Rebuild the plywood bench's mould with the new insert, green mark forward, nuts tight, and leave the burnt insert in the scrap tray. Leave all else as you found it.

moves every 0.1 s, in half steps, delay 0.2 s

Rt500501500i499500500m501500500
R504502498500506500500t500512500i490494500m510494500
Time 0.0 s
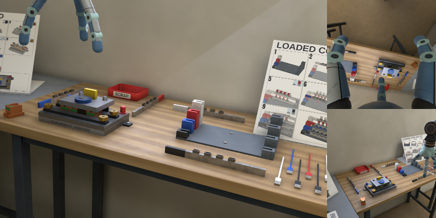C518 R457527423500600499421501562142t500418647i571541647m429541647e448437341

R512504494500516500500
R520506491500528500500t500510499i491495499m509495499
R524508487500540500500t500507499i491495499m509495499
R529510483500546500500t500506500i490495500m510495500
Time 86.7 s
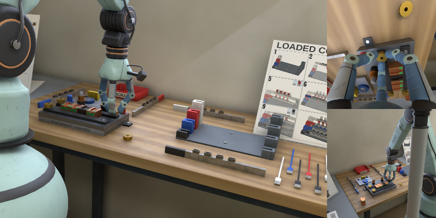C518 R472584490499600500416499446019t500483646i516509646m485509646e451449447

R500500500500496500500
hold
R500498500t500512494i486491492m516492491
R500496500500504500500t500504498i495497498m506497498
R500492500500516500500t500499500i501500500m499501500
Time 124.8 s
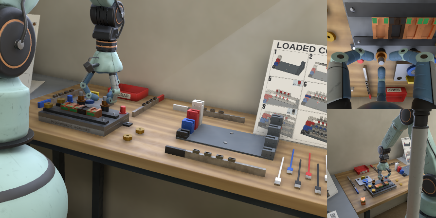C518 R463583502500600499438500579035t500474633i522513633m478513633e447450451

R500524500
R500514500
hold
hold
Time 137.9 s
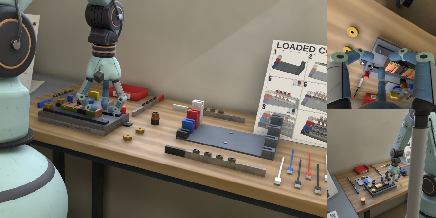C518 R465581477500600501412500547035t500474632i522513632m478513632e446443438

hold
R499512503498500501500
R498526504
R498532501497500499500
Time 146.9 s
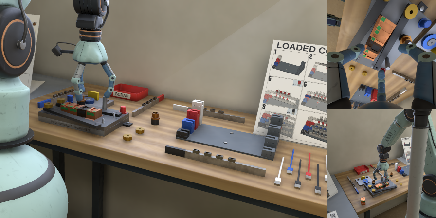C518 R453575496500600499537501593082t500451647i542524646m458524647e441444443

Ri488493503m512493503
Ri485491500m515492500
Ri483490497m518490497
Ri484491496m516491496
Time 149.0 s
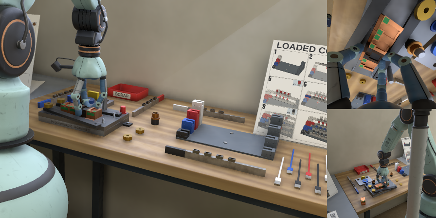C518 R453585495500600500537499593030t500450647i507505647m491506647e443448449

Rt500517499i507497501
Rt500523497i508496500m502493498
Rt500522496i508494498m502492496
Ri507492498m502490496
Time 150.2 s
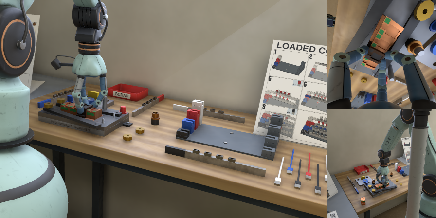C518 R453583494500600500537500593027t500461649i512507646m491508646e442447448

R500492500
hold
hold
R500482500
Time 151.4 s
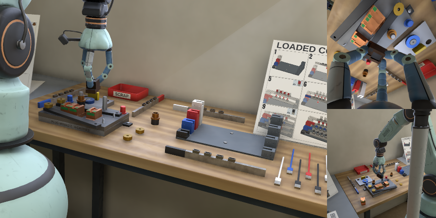C518 R456567509500600500510500599028t500461649i513507646m492507645e441445444

R521498600502446499500
R521498600502446499500
R521498600502446499500
R522498602502446499500
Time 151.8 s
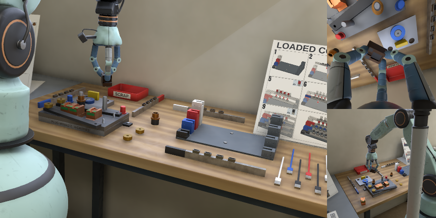C518 R460567531500600500470500595028t500461649i513507646m492507645e444455458

R522498602502446499500
R521498600502446499500
R521500600502446499500
R516514586502446499500
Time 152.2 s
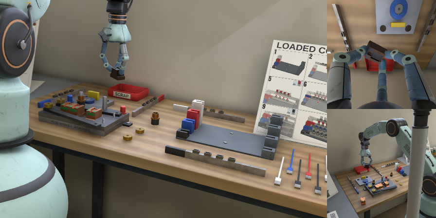C518 R465567553500600499434500575028t500461649i513507646m492507645e447470472

R512528567503450501500
R507534539504462499500
R504532517503474498500
R501516504502486499500
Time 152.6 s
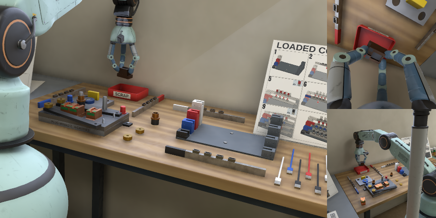C518 R468572570499600499411500545028t500461649i513507646m492507645e449495485

hold
hold
hold
R504514499
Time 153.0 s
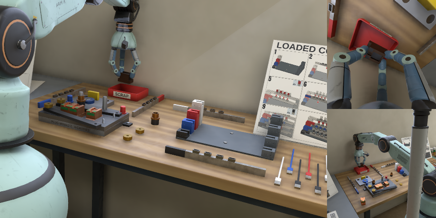C518 R469575571500600500407500537028t500461649i513507646m492507645e449500487

R510532500
R510544500
R507548500
R503538501
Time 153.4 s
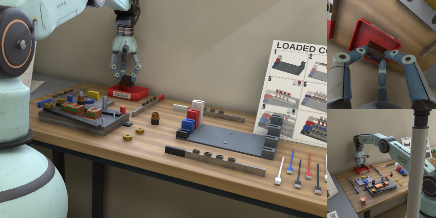C518 R470580571500600500407500537028t500461649i513507646m492507645e450502487

R500526500
R500512500
hold
hold
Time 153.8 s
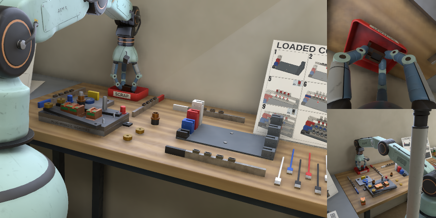C518 R470588571500600500407500537028t500461649i513507646m492507645e450506488

Rt500499499i494497500m499496502
Rt500474499i491497500m500494502
Rt500471498m501491501
Rt500472496i492496499m501492500
Rt500492498i500499500m502495498
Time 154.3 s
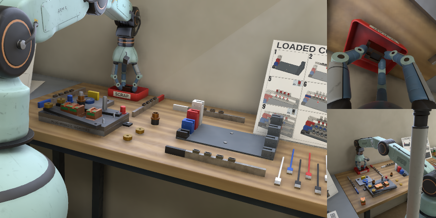C518 R470588571500600500407500537030t500453649i510506647m490505648e450507488

Rt500504500i503501500m503500497
Rt500511502m500508499
Rt500507501m498513499
R500502500t500505500m499507500
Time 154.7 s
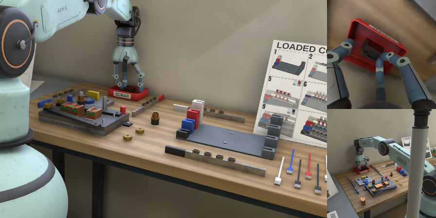C518 R470588571500600500407500537040t500432647i506504647m492500647e450506488

Rt500504499m500499500
R500500500
Rt500502499
R500496500t500502500m500498500
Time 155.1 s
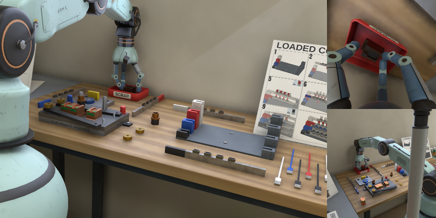C518 R470588571500600500407500537038t500441647i508505647m491509646e450507488

R500482500500504500500t500501500
R500462500500512500500
R499436498500524500500
R493420493500538500500
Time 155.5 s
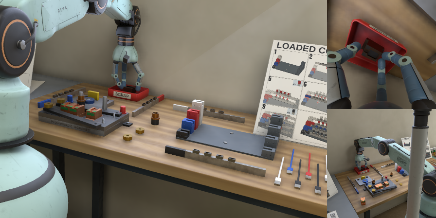C518 R470586571500600500408500538035t500444647i508505647m491505646e450506488

R471428472500548500500
R446452447500552500500
R432476430500550500500
R426492425498548501500
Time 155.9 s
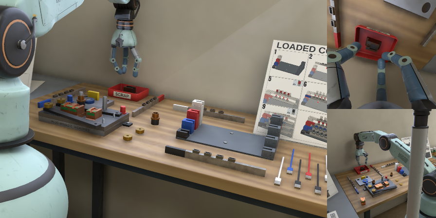C518 R468572568500600501421500561035t500444647i508505647m491505646e449493484

R423500424498546501500
R426502425498546501500
R426500425498546501500
R423500424499546503500
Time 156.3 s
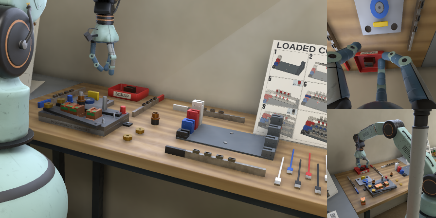C518 R452569553501600501448499586035t500444647i508505647m491505646e441470473

R422500423499546503500
R425500423497546502500
R426502425497546502500
R424502426498546501500
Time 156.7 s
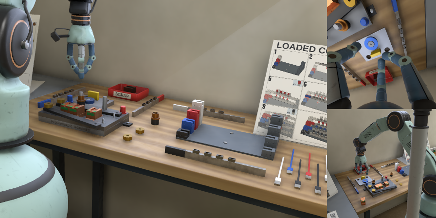C518 R436569536501600502481499598035t500444647i508505647m491505646e434457463

R424500426498546501500
R423500424498546501500
R426500425499546503500
R427504426499548503500
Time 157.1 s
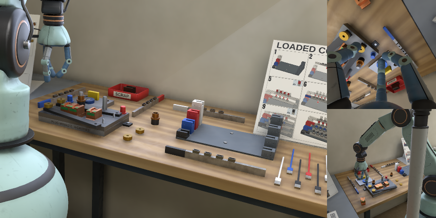C518 R419569519501600501516499599035t500444647i508505647m491505646e428450453

R438524438498550501500
R450546452498548501500
R473552475498532501500
R492542491499516503500
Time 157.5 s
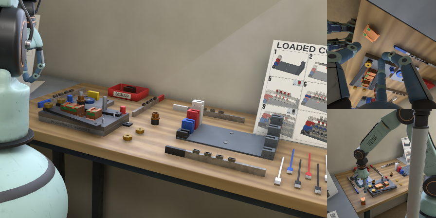C518 R404571504501600501549498587035t500444647i508505647m491505646e423445446

R500524500499506503500
hold
hold
R500500500
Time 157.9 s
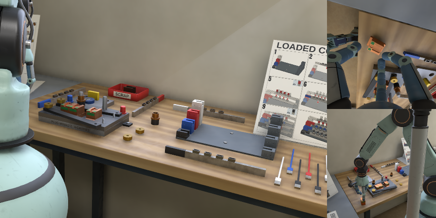C518 R400580501500600501562499578035t500444647i508505647m491505646e420448450

R500502500
R505514504
R507526507
R505532507
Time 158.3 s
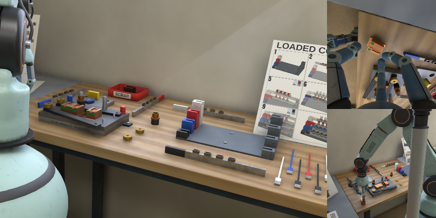C518 R400580501500600501562500578035t500444647i508505647m491505646e420448451

R501534504500498500500
R499530498
R497522495500500500500
R497512495
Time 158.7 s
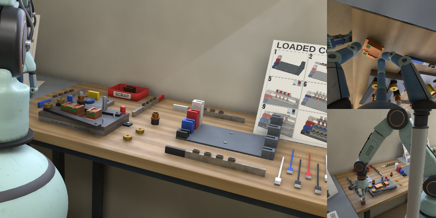C518 R401587502500600500562500579035t500444647i508505647m491505646e419452456

hold
hold
hold
Rt500522500
Rt500524500
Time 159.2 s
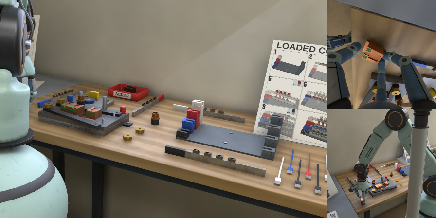C518 R401590501500600500562500579035t500444647i508505647m491505646e418453457

hold
Rt500518498
Rt500524495i501496499m501496500
Rt500527492i501492498m501493499
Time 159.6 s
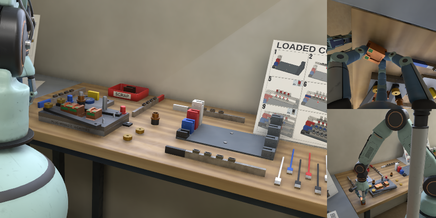C518 R401590501500600500562500579026t500460648i508508647m491507647e418453457

Rt500529489i502487497m501488498
Rt500529489i500484496m501483497
Rt500529488i497482495m503482495
hold
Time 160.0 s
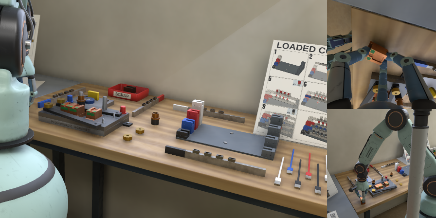C518 R401589501500600500562500579026t500465648i509510647m492510648e418453457

hold
R500492500
R500484500
R500476500
R500476500
R500482500
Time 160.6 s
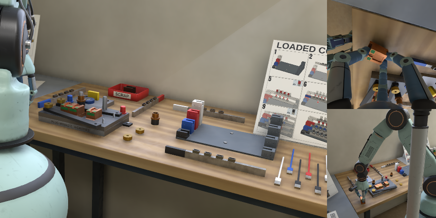C518 R401588501500600500562500579026t500465648i509510648m492510648e419452456

hold
hold
hold
R500484500
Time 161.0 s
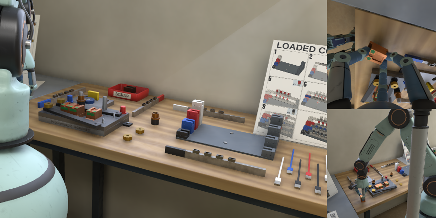C518 R401584501500600500562500579026t500465648i509510648m492510648e419451454

R500466500
R500446500500496500500
R506434498500492500500
R534436493500490500500
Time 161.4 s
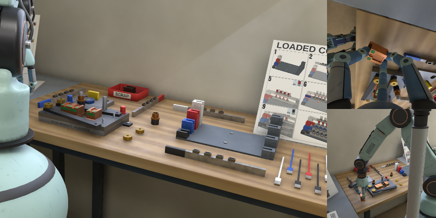C518 R401581501500600500562500579026t500465648i509510648m492510648e420449452

R566448491501488502500
R590470486501488502500
R601490484502488499500
R605498483502488499500
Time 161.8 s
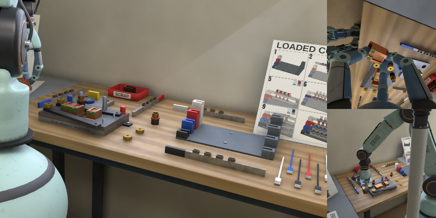C518 R408568500499600501556499583026t500465648i509510648m492510648e425443441

R605498483500488500500
R605498483499488498500
R603502484501488497500
R592512485502490499500
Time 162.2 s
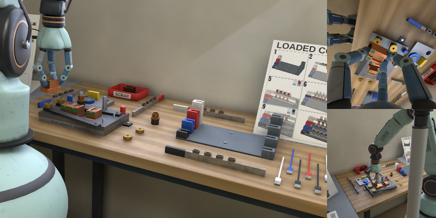C518 R430567496498600502548499588026t500465648i509510648m492510648e433440436

R579522487502490499500
R549532493501492497500
R516534499
R500522500
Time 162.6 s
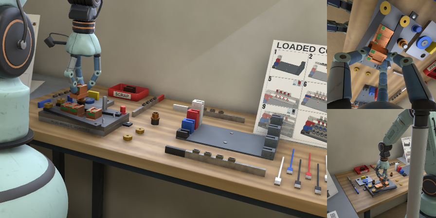C518 R450570493498600503541498591026t500465648i509510648m492510648e439441436

hold
hold
hold
R497506499495500486500
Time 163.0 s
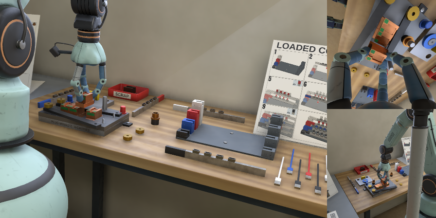C518 R452575493499600503539498592026t500465648i509510648m492510648e441442440

R496512498490502475500
R496512501495502482500
R498508501
R500504500
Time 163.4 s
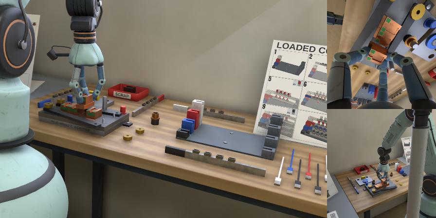C518 R452576492508600500539497592026t500465648i509510648m492510648e439443442

R498500501
R494500502
hold
R500502500502500506500
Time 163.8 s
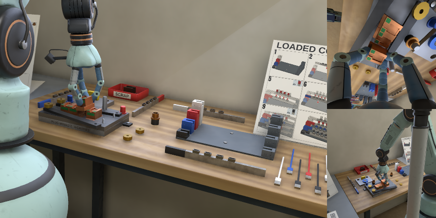C518 R452577493511599499539496592026t500465648i509510648m492511648e438444443

R503502498504500512500
R504504499504500512500
R504504499504500509500
R502502499503500505500
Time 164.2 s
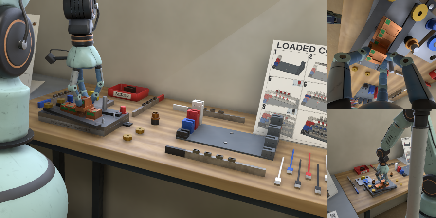C518 R452578493507600500539497592026t500465648i509510648m492511648e439444443

hold
hold
R500498500
R500500500
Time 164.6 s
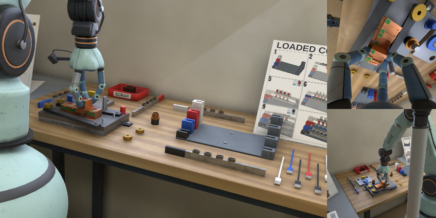C518 R452579493502600503540497592026t500465648i509510648m492511648e440444443

R503506501498500504500
R503512501496500505500
R503514501496500505500
R500512500497500502500
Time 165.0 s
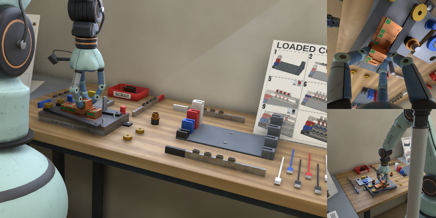C518 R452579493502600502539497592026t500465648i509510648m492511648e441445444

R500508500
R500506500
R501502502
R502500503
